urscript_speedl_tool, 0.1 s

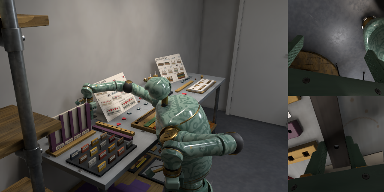R -386 781 1663, 0 100 1, -81 -1 58, 34. L 105 716 785, 0 100 0, 2 0 100, 110. Base. Camera 839, 0 35 94, 100 0 0

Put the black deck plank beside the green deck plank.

speedl(in_tool([0.007, -0.002, -0.101, 0.00, 0.09, 0.00]), a=5) # right
rq_move(199) # right
speedl(in_tool([0.000, 0.000, 0.000, 0.00, 0.00, 0.00]), a=5) # left
rq_move(0) # left
set_base([0.000, 0.000, 0.00])
